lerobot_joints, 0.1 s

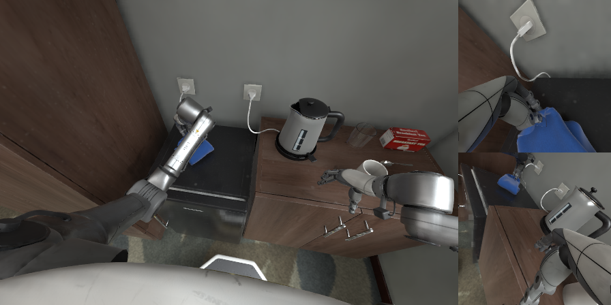R joints 34 91 -76 141 25 -36 54, 430 -302 862, -4 -3 -100, 82 57 -5, 104, tips 9 -10 133, 25 112 135, 6 113 135, -11 113 131. L joints 29 14 -15 87 -12 -96 65, 683 309 810, -1 0 -100, -66 -75 1, 0, tips 17 -42 135, 25 -57 136, 5 -58 135, -11 -52 132. Torso joints 723. Base. Head 10 52. Camera 129 11 1414, 60 11 -79, 17 -99 0
{"right_j1.pos": 34.1, "right_j2.pos": 91.0, "right_j3.pos": -75.7, "right_j4.pos": 140.8, "right_j5.pos": 24.8, "right_j6.pos": -35.5, "right_j7.pos": 53.9, "right_grip.pos": 100, "right_thumb_x.pos": 8.8, "right_thumb_y.pos": -10.0, "right_thumb_z.pos": 133.1, "right_index_x.pos": 24.9, "right_index_y.pos": 112.3, "right_index_z.pos": 134.9, "right_middle_x.pos": 6.5, "right_middle_y.pos": 112.7, "right_middle_z.pos": 135.3, "right_ring_x.pos": -11.4, "right_ring_y.pos": 113.1, "right_ring_z.pos": 131.3, "left_j1.pos": 28.6, "left_j2.pos": 14.2, "left_j3.pos": -15.5, "left_j4.pos": 87.4, "left_j5.pos": -12.3, "left_j6.pos": -96.1, "left_j7.pos": 65.0, "left_grip.pos": 0, "left_thumb_x.pos": 17.0, "left_thumb_y.pos": -41.8, "left_thumb_z.pos": 134.7, "left_index_x.pos": 25.2, "left_index_y.pos": -57.2, "left_index_z.pos": 136.1, "left_middle_x.pos": 5.1, "left_middle_y.pos": -57.6, "left_middle_z.pos": 135.5, "left_ring_x.pos": -11.3, "left_ring_y.pos": -51.7, "left_ring_z.pos": 131.6, "t1.pos": 722.9, "forward.pos": 0.0, "left.pos": 0.0, "turn_left.pos": 0.0, "pan.pos": 9.8, "tilt.pos": 52.0}

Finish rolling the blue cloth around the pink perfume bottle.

{"right_j1.pos": 34.1, "right_j2.pos": 91.0, "right_j3.pos": -75.7, "right_j4.pos": 140.7, "right_j5.pos": 24.8, "right_j6.pos": -35.5, "right_j7.pos": 53.9, "right_grip.pos": 100, "right_thumb_x.pos": 8.8, "right_thumb_y.pos": -9.9, "right_thumb_z.pos": 133.1, "right_index_x.pos": 24.9, "right_index_y.pos": 112.2, "right_index_z.pos": 134.9, "right_middle_x.pos": 6.5, "right_middle_y.pos": 112.7, "right_middle_z.pos": 135.4, "right_ring_x.pos": -11.4, "right_ring_y.pos": 113.0, "right_ring_z.pos": 131.4, "left_j1.pos": 28.1, "left_j2.pos": 14.4, "left_j3.pos": -15.6, "left_j4.pos": 83.9, "left_j5.pos": -12.3, "left_j6.pos": -91.9, "left_j7.pos": 66.1, "left_grip.pos": 0, "left_thumb_x.pos": 22.7, "left_thumb_y.pos": -81.4, "left_thumb_z.pos": 113.5, "left_index_x.pos": 19.8, "left_index_y.pos": -33.4, "left_index_z.pos": 123.9, "left_middle_x.pos": 5.5, "left_middle_y.pos": -45.7, "left_middle_z.pos": 129.1, "left_ring_x.pos": -11.3, "left_ring_y.pos": -51.6, "left_ring_z.pos": 131.6, "t1.pos": 722.9, "forward.pos": 0.2, "left.pos": -0.2, "turn_left.pos": 0.0, "pan.pos": 9.7, "tilt.pos": 52.0}
